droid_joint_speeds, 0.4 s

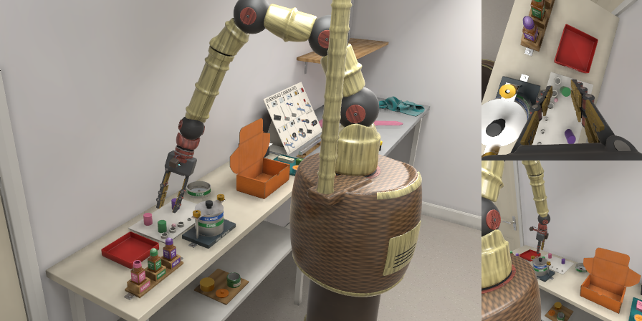R joints -34 26 41 91 60 17 30, 479 389 129, 6 34 -94, 78 57 25, 42. Torso joints 373. Base. Camera -751 1131 913, 69 -60 -40, -65 -76 1

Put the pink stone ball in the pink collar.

[-0.03, 0.70, -1.02, 0.31, -1.70, 0.10, 2.22, 0.68, 0.000, 0.000, 0.000, 0.000]
